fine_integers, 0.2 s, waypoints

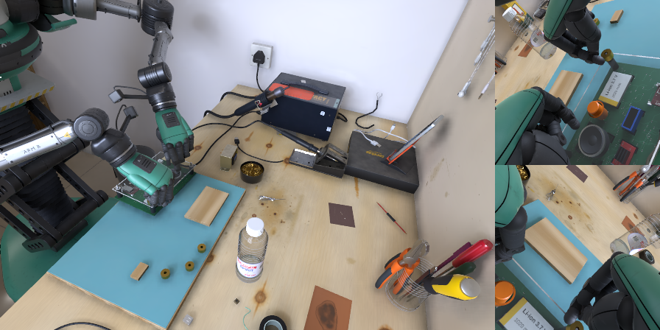R 593 -50 57, 0 -1 -100, 97 23 0, 0, tips 10 59 115, 20 35 115, 6 48 63, -10 44 55, -22 42 50. L 540 70 62, 1 -1 -100, -84 55 -1, 32, tips 15 -14 124, 15 -79 125, 6 -43 74, -10 -40 66, -22 -39 60. Base. Camera 926 -399 558, -27 72 -64, 91 41 7
59339,-5047,5657,19451,24564,-82,0,979,5882,11525,2014,3476,11529,630,4829,6304,-1001,4401,5456,-2207,4235,4955,53969,7020,6185,14967,-27619,213,3176,1497,-1424,12412,1460,-7857,12520,609,-4343,7408,-982,-4001,6584,-2151,-3890,5954,0,0,0

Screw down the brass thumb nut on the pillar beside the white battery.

59559,-5224,6005,19443,24581,-105,34,1379,5082,12225,1914,4576,11929,639,4868,6096,-1001,4501,5256,-2207,4335,4755,53850,7308,5253,15001,-27510,-132,3252,1530,-1433,12417,1389,-8062,12584,608,-4344,7418,-985,-4004,6593,-2132,-3897,5953,2,-2,0
